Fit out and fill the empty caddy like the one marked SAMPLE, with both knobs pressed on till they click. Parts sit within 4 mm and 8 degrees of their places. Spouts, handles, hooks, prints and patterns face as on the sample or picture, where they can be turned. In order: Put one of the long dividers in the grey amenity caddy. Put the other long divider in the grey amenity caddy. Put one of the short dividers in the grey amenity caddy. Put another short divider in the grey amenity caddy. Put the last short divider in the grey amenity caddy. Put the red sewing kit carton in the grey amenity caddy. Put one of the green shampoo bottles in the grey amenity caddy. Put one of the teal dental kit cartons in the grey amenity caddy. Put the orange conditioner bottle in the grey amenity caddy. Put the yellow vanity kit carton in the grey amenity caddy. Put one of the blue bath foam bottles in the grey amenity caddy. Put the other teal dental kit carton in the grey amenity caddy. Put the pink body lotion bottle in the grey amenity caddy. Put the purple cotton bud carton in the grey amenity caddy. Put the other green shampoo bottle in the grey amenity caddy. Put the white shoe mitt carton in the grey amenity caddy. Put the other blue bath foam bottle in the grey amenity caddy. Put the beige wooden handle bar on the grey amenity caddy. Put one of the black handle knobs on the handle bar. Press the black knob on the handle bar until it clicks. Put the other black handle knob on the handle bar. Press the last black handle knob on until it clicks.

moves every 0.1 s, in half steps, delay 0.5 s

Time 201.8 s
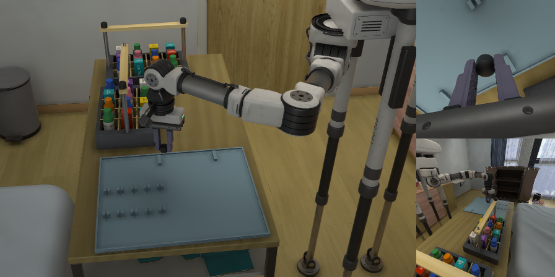C535 R472713543500600499402500521022e553659506

R471458597502490502500
R471460597500492502500
R471460599500492500500
R471462599500492500500e445474574
R469462597500490500500e451470577
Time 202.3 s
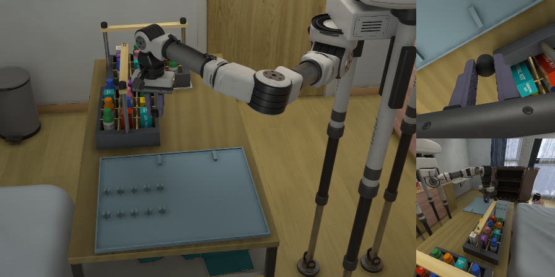C535 R464700568501600499401501513022e537652516

R467464598500490500500e452478583
R465464598500492500500e454482589
R463468598500492502500e459484592
R461468598500492502500e463484600
R459472598500492502500e466488608
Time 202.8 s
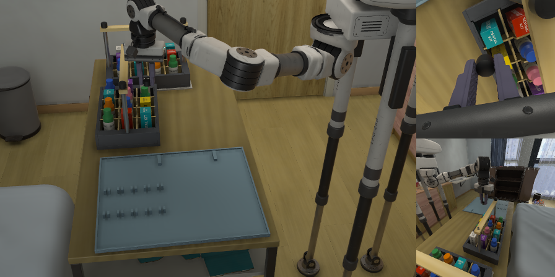C535 R456690593500600499400500505022e521645533

R457476599500492502500e471492613
R455480597500490502500e477496621
R457486593500492500500e486500628
R463498580500494500500e495506613
R472512561500494502500
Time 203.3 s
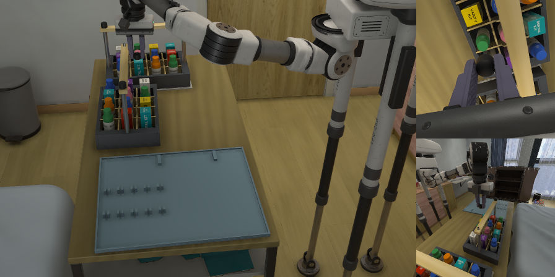C535 R446681619500600499400500497022e509640557

R481526534
R491532513
R498524500
R500510498
hold
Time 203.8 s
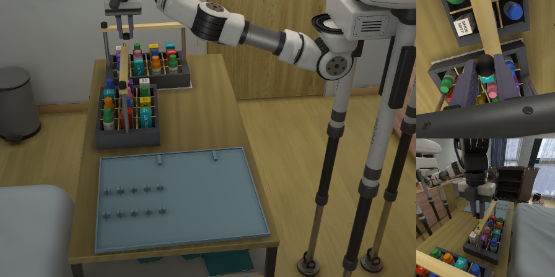C535 R435676643501600499401501490022e504639589

hold
R500502500
R500506500
R500510500
R500512500
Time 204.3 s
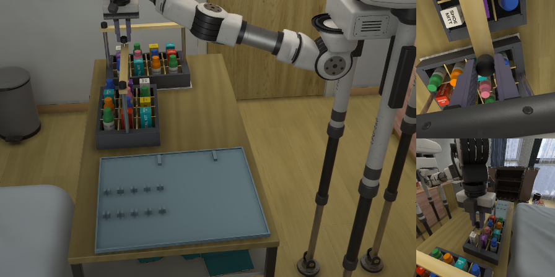C535 R433682647500600499401500488022e503642593

R500514500
R500514500
R500510500
hold
hold
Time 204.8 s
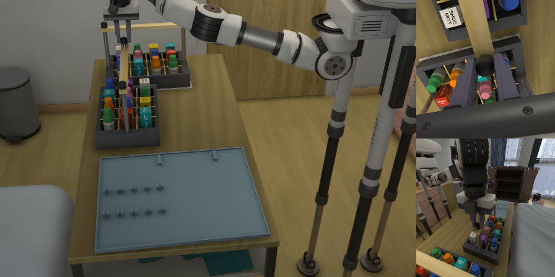C535 R433683647500600499401500488022e503643593

R500502500500500500510
R500502500500500500507
hold
hold
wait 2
R500496500
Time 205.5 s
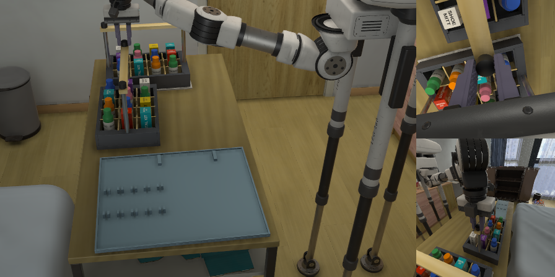C535 R433685647500600500401500488022e502644592

R500480500
R500464500
R500470500
hold
hold
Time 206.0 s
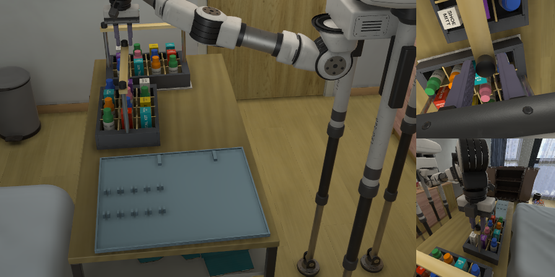C535 R433685647500600500401500488029e502644592

R500500500500500500471
hold
hold
hold
hold
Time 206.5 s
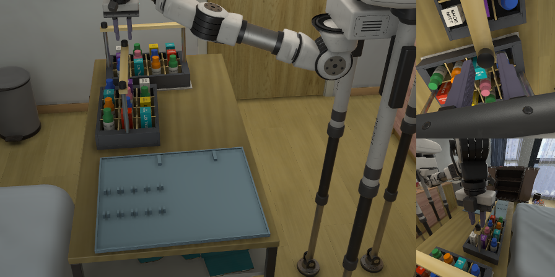C535 R433680647500600500401500488029e503642594

hold
R500502500
R500508500
R500516500
R500520500
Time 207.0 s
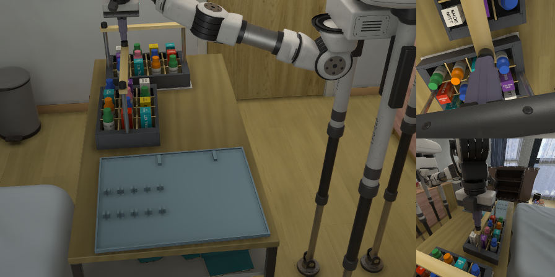C535 R433680647500600500401500488000e503642594

R500526500e499506492
R500534500
R500540500
R500542500
hold
hold
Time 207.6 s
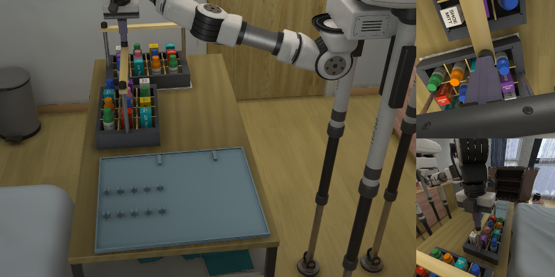C535 R433681647499600500401499488000e503643593

R500526500
R500504500
R504474498
R512440497500500498540
R531426489500500500540e510458481
R549438485500500500540e511460449
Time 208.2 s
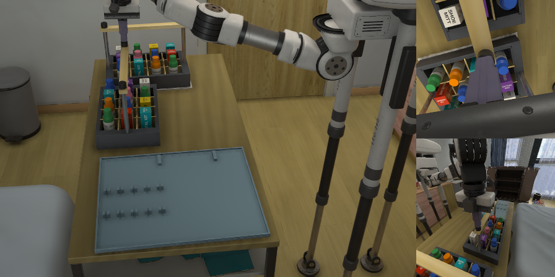C535 R433681647498600500401498488000e503642592

R556462479500500500540e509470429
R558478480500500498540e508482435
R549488483500500498540e507488447
R537492488500500500540
R520496494500500500540
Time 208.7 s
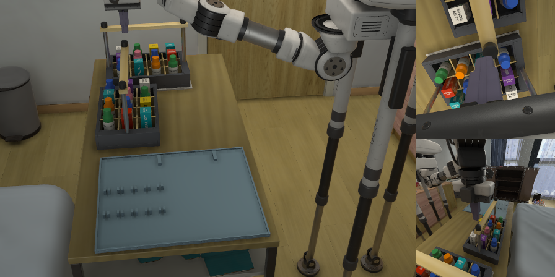C535 R436672646500600500401500488000e504638593

R506500497500500498540
R500502500500500498533
hold
hold
hold
